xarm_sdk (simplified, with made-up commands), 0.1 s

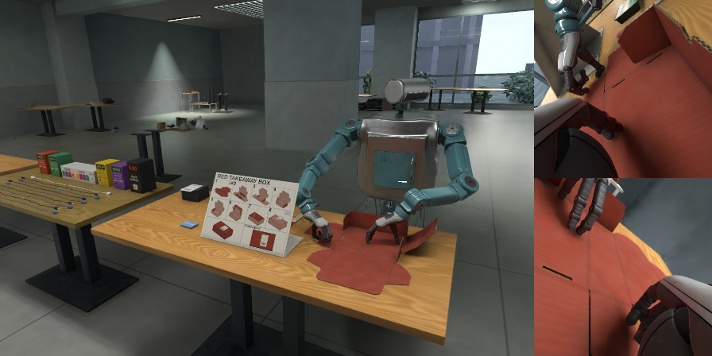R 658 -192 751, 9 15 -98, 51 84 17, 26, tips 15 18 107, 16 75 108, 6 43 74. L 570 41 764, 2 -1 -100, -32 95 -2, 96, tips 15 12 123, 21 -106 124, 4 -108 124. Base. Camera 1944 252 1451, -84 -46 -29, -47 88 -3
right.set_servo_cartesian([658.3, -192.3, 750.9, 170.0, 0.2, 148.8])
right.set_gripper_position(232)
right.move_thumb(15.2, 18.0, 106.5)
right.move_index(16.2, 74.9, 107.8)
right.move_middle(6.3, 43.4, 74.0)
left.set_servo_cartesian([569.9, 41.4, 764.4, -179.0, 0.7, -161.5])
left.set_gripper_position(850)
left.move_thumb(14.9, 12.2, 123.0)
left.move_index(21.1, -106.2, 124.0)
left.move_middle(4.3, -107.6, 123.9)
base.move(0.0, 0.0, 0.0)

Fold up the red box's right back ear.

right.set_servo_cartesian([659.1, -183.7, 748.9, 169.8, -0.1, 149.0])
right.set_gripper_position(230)
right.move_thumb(15.9, 18.8, 106.4)
right.move_index(16.5, 74.9, 108.1)
right.move_middle(6.3, 43.4, 74.1)
left.set_servo_cartesian([568.0, 44.4, 752.3, -181.0, 0.0, -161.6])
left.move_thumb(15.0, 12.4, 122.8)
left.move_index(21.0, -106.3, 124.0)
left.move_middle(3.7, -107.7, 125.1)
